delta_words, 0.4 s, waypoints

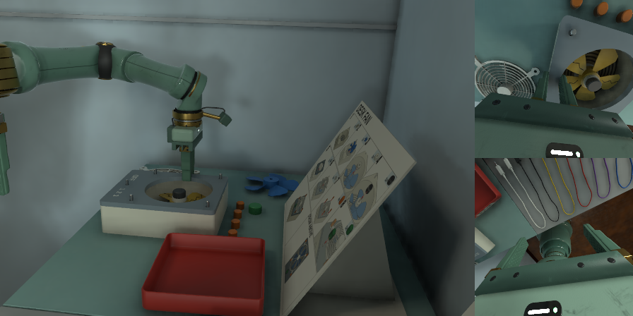R -293 191 401, 0 100 0, -37 0 -93, 110. L -105 351 935, 0 100 0, -12 0 -99, 21. Base. Camera 1205, 1 31 95, 100 -3 0

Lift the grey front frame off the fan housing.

R right 0 L up 36 near 1 tipaway 0 close 21 B500500500
